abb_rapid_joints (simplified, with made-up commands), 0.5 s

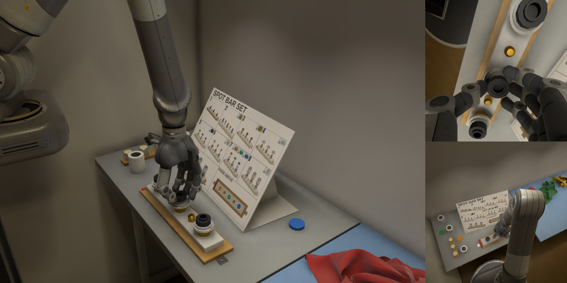R joints 26 36 4 134 -15 12 -36, 401 -137 89, 0 0 -100, 92 39 0, 34, tips 0 -26 176, 30 19 176, 0 31 179, -30 20 177. Torso joints 868. Camera 76 -922 664, 43 78 -45, 87 -49 -2
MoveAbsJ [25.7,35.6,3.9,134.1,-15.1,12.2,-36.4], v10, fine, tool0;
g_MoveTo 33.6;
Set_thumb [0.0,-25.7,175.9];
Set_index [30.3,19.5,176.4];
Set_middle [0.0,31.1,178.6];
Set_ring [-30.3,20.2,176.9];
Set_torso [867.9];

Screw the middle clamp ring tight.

MoveAbsJ [16.2,35.8,-5.5,134.0,14.5,12.5,1.5], v80, fine, tool0;
g_MoveTo 18.6;
Set_thumb [0.0,-18.7,173.8];
Set_index [30.3,20.5,176.8];
Set_middle [0.0,20.2,176.6];
Set_ring [-30.3,20.7,177.1];
